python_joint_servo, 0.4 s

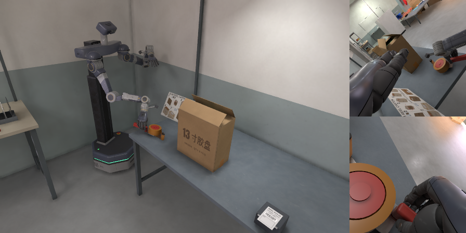R joints 6 39 -21 50 -24 -84 91, 596 -283 51, 3 1 -100, 22 -98 0, 16, tips 18 30 124, 21 63 125, 4 60 124, -12 57 121, -27 60 109. L joints 68 71 -53 118 94 -76 -6, 424 166 428, 20 -24 -95, -61 73 -31, 30, tips 55 -103 75, 27 -143 96, 4 -153 102, -18 -144 98, -40 -123 86. Torso joints 582. Base. Camera 1436 -1641 996, -34 82 -46, 92 40 2
right.servo_j([0.103, 0.677, -0.370, 0.867, -0.420, -1.468, 1.590])
right.gripper.move(0.016)
right.move_thumb(0.018, 0.030, 0.124)
right.move_index(0.021, 0.063, 0.125)
right.move_middle(0.004, 0.060, 0.124)
right.move_ring(-0.012, 0.057, 0.121)
right.move_little(-0.027, 0.060, 0.109)
left.servo_j([1.185, 1.231, -0.919, 2.057, 1.645, -1.335, -0.098])
left.gripper.move(0.030)
left.move_thumb(0.055, -0.103, 0.075)
left.move_index(0.027, -0.143, 0.096)
left.move_middle(0.004, -0.153, 0.102)
left.move_ring(-0.018, -0.144, 0.098)
left.move_little(-0.040, -0.123, 0.086)
torso.move(0.582)
base.move(0.000, 0.000, 0.000)

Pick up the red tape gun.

right.servo_j([0.205, 0.678, -0.425, 0.978, -0.355, -1.397, 1.097])
right.gripper.move(0.001)
right.move_thumb(0.017, 0.060, 0.112)
right.move_index(0.020, 0.047, 0.119)
right.move_middle(0.004, 0.055, 0.122)
right.move_ring(-0.012, 0.056, 0.120)
left.gripper.move(0.029)
left.move_thumb(0.056, -0.104, 0.074)
left.move_ring(-0.018, -0.145, 0.098)
